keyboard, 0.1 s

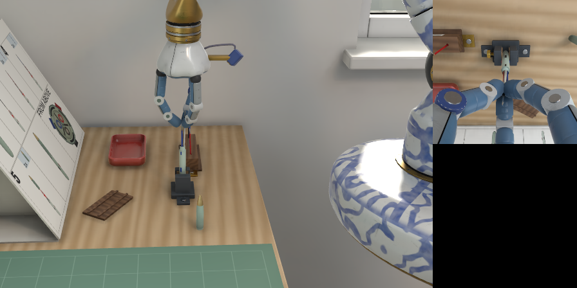R -49 465 1069, 0 100 1, -43 1 -90, 2, tips 0 -9 147, 6 3 146, -10 6 147. Camera 616, 1 43 90, 100 -2 0

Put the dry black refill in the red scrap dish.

> r8 x2
